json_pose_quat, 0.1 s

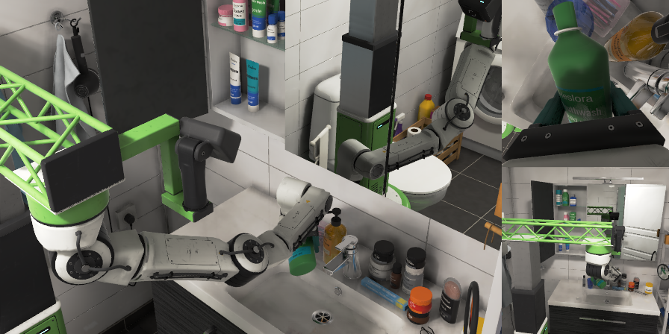R 299 672 107, -6 22 -97, 70 71 12, 74. Camera 1279 -477 1344, -60 59 -54, 71 70 -2
{"arm": {"position": [0.299, 0.672, 0.107], "rotation": [0.068, -0.371, -0.922, -0.091], "gripper": 0.074}}

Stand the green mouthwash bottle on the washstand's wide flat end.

{"arm": {"position": [0.300, 0.670, 0.105], "rotation": [0.131, -0.372, -0.912, -0.114], "gripper": 0.064}}
